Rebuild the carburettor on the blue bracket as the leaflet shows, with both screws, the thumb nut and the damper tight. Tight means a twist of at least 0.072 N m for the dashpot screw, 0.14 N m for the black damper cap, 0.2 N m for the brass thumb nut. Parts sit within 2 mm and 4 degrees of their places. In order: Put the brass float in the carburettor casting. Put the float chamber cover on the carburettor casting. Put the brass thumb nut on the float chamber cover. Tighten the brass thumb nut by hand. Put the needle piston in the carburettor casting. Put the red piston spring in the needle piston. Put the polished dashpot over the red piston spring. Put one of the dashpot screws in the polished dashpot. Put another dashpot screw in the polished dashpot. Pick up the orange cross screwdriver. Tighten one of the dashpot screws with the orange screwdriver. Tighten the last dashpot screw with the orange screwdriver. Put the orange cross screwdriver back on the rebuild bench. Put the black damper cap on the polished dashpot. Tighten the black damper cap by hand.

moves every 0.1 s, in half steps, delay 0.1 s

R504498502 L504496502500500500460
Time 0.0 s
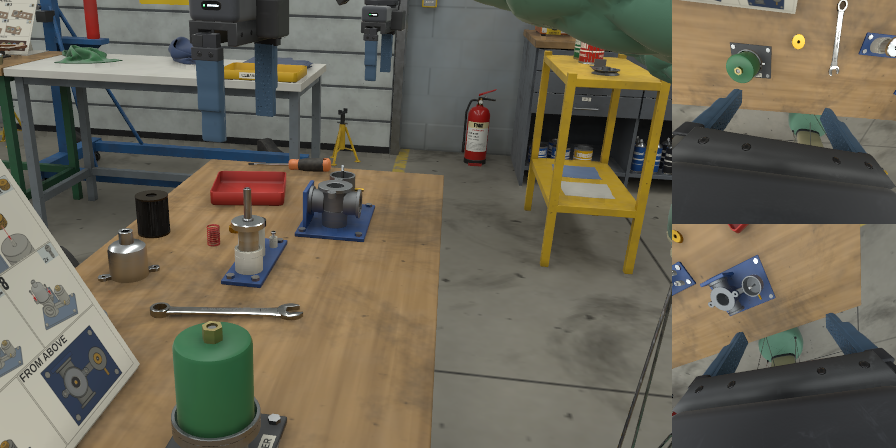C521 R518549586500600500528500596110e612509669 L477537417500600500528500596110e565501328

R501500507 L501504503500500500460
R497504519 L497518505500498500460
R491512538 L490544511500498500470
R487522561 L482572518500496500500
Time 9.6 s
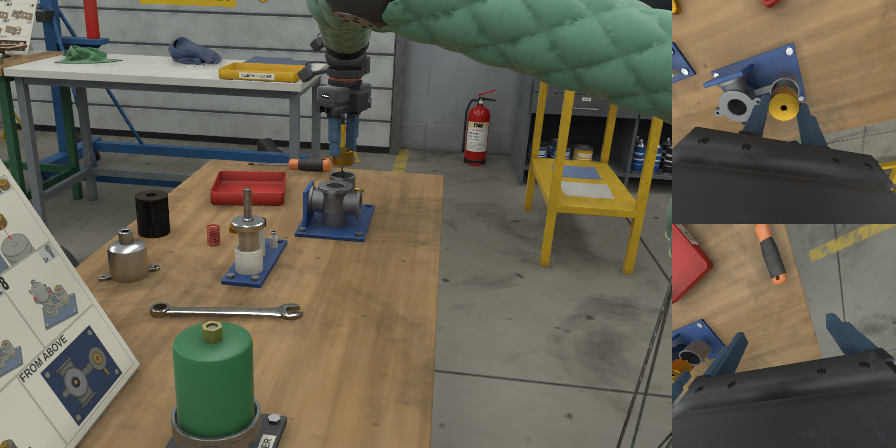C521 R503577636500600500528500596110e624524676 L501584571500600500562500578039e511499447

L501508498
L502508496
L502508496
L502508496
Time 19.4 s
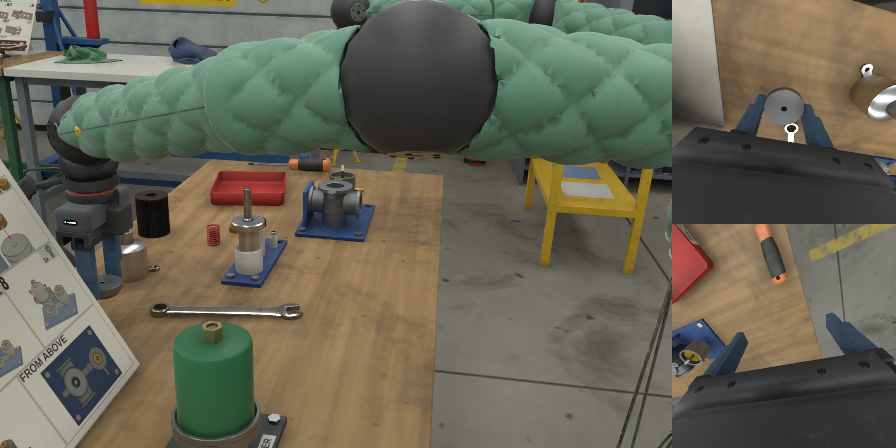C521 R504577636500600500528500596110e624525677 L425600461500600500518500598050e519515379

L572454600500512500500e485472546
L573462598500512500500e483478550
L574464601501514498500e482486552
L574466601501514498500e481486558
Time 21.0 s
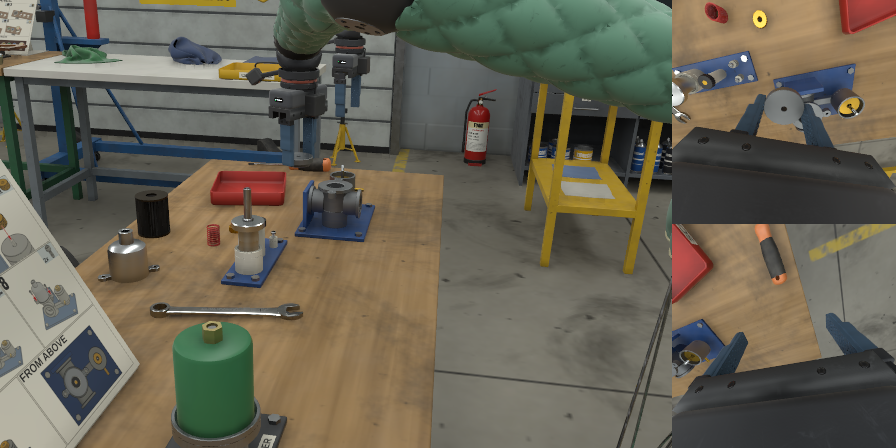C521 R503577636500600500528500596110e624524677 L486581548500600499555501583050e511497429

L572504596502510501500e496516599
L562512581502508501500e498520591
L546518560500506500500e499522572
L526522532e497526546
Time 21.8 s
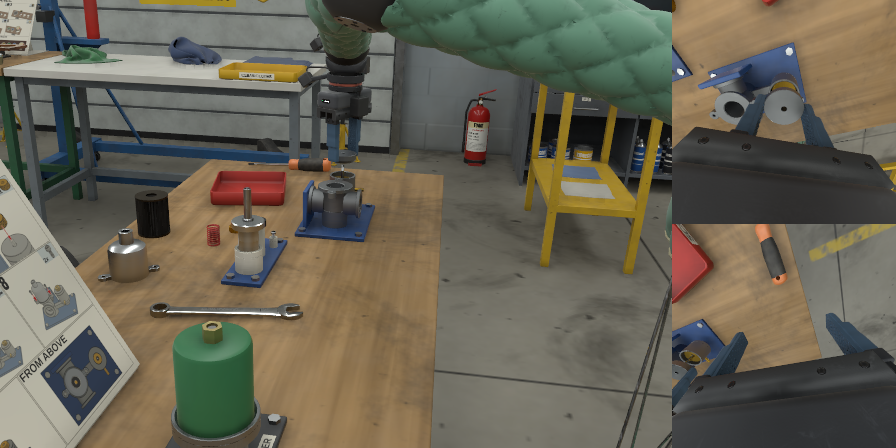C521 R503577636500600500528500596110e624524676 L502587571500600499562501579050e511500448

L501496498
hold
hold
L500496496
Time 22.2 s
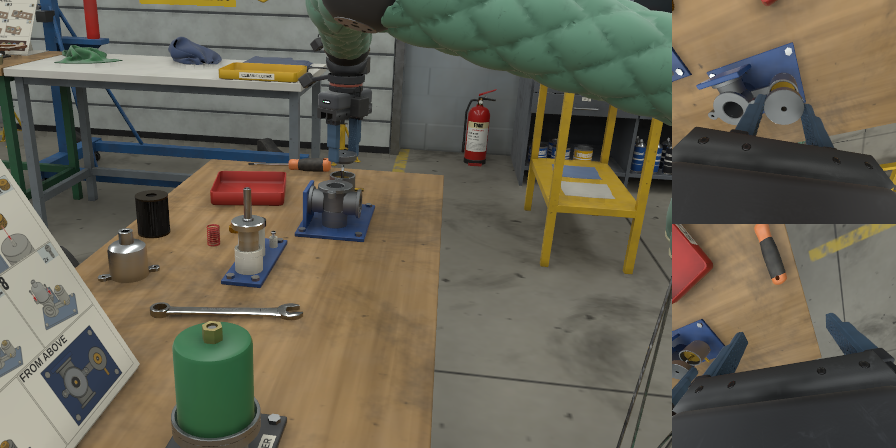C521 R504577636500600500528500596110e624524676 L502587571500600499562501579050e511500448

L498496495
hold
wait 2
L502498496
L502500496
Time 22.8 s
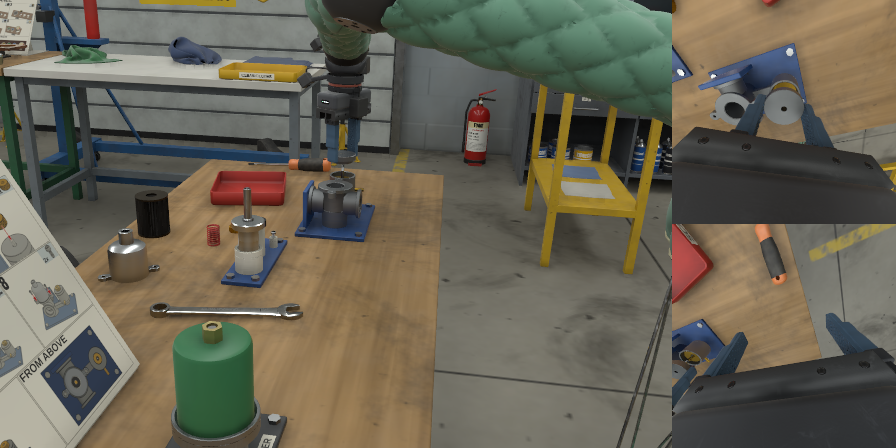C521 R503577636500600500528500596110e624524676 L501587571500600499562501579050e511500448

L502504496
L504506497
L504506497
L501506498
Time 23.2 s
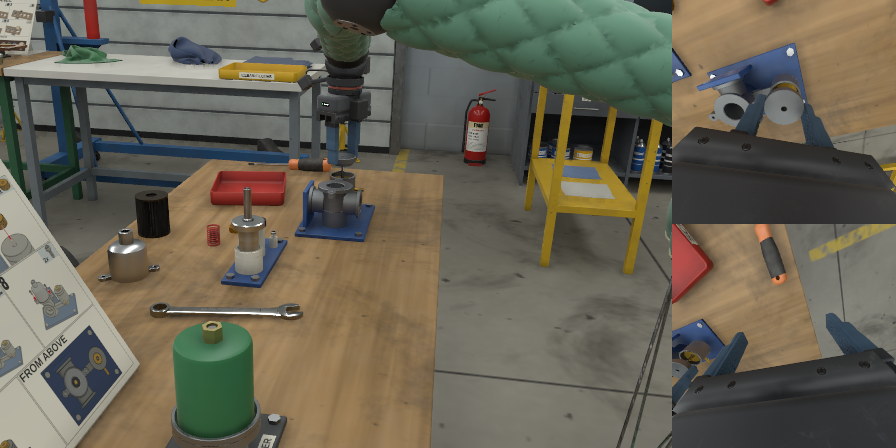C521 R503577636500600500528500596110e624524676 L502588570500600499562501579050e511501448

L501508498
L502496496
hold
hold
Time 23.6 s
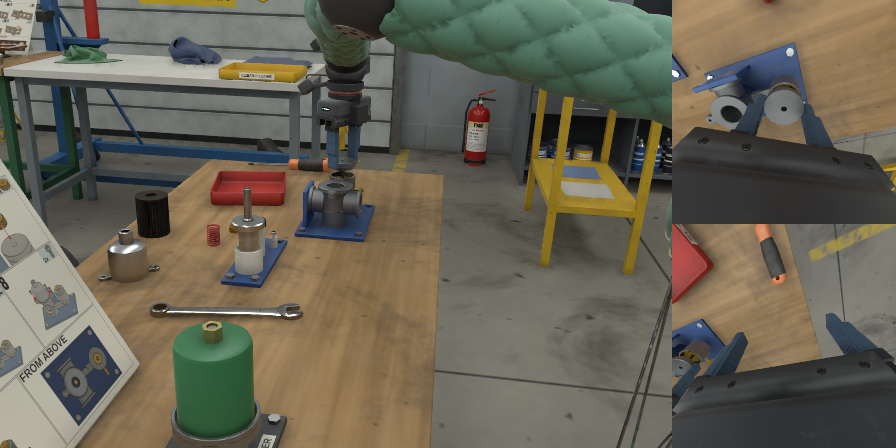C521 R503577636500600500528500596110e624524676 L502590571500600499562501579050e510502448

hold
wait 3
L501494498
L501492498
hold
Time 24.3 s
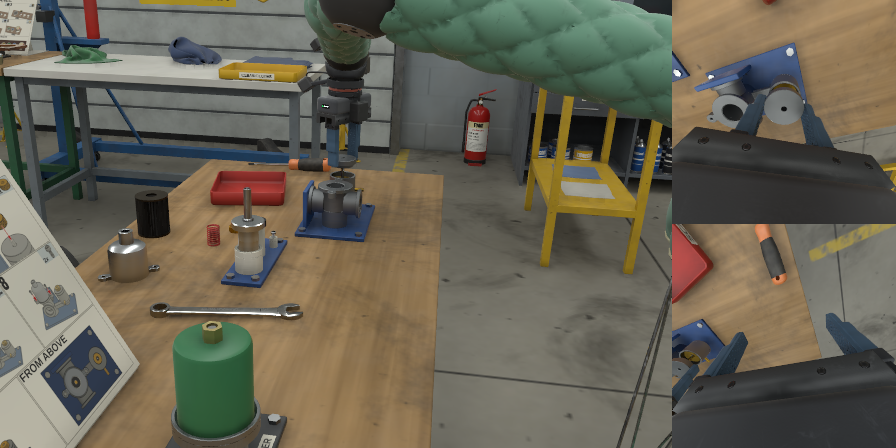C521 R503577636500600500528500596110e624524676 L502589571500600499562501579050e511501448

hold
L501500498
L501506498
L501508498
L501508498
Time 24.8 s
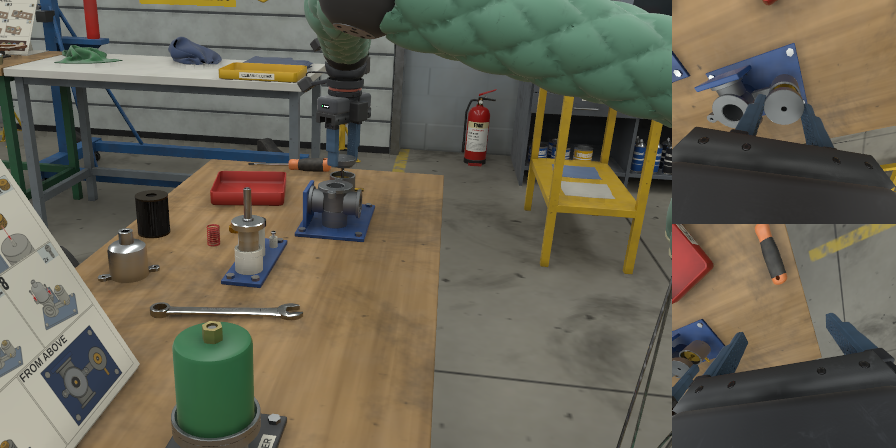C521 R503577636500600500528500596110e624524676 L502589571500600499562501579050e510502448

L502506496
L502508496502500501500
L501508498
L501506498
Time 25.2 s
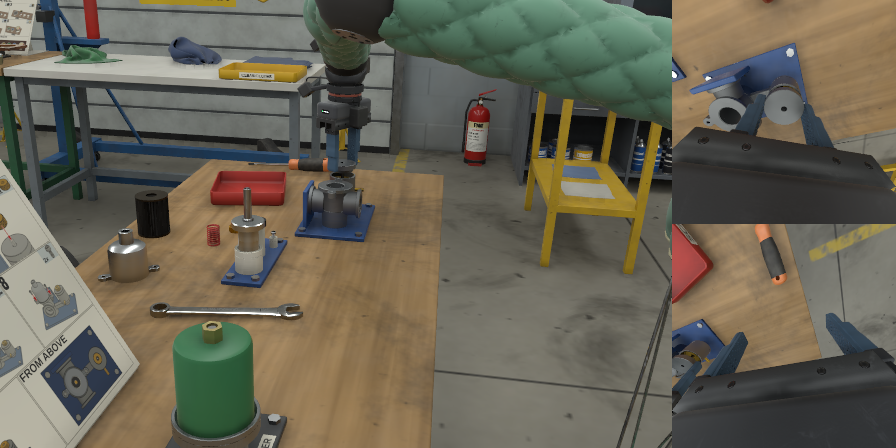C521 R503577636500600500528500596110e624524676 L502592571500600500562500579050e510503448

L501506498
L501508498
L502508496
L502508496
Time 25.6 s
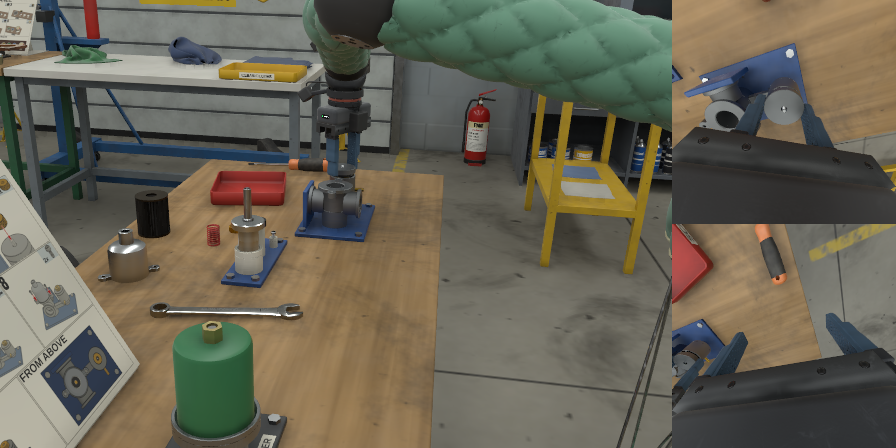C521 R503577636500600500528500596110e624524676 L502594571500600500562500579050e510505448

hold
hold
L501496498
hold
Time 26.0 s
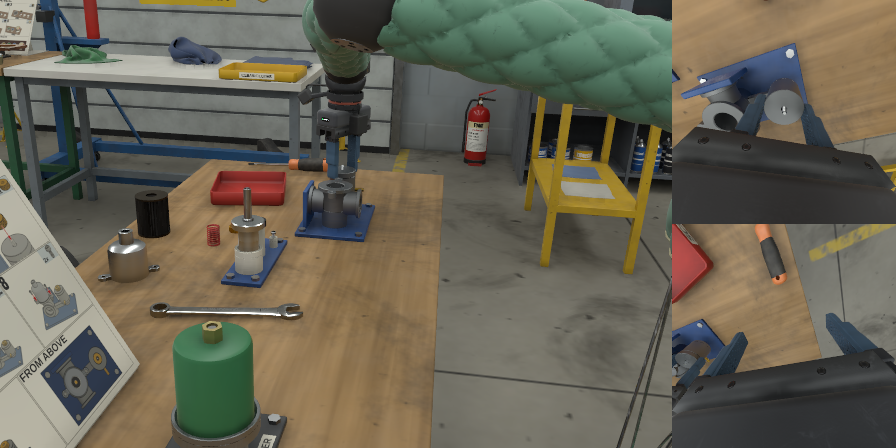C521 R504577636500600500528500596110e624524676 L502595571500600500562500579050e510505448

hold
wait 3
L502498496500500500514
hold
hold
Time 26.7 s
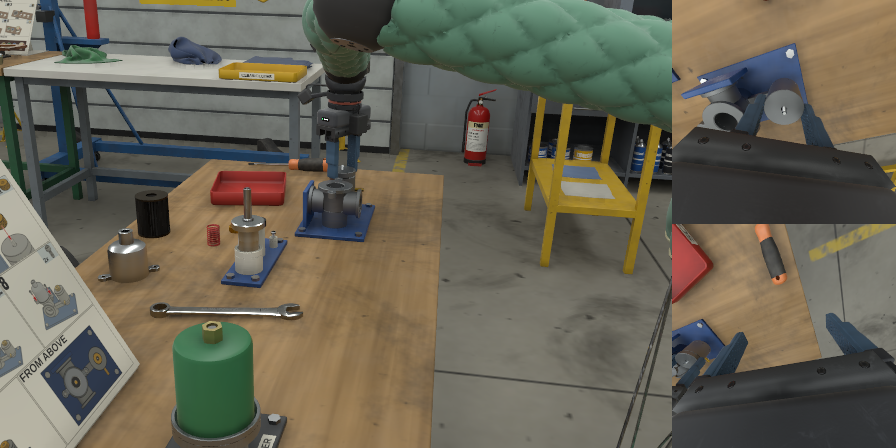C521 R503577636500600500528500596110e624524676 L502595571500600500562500579058e510505448

hold
L501492498
L501480498
L499466497500498500500
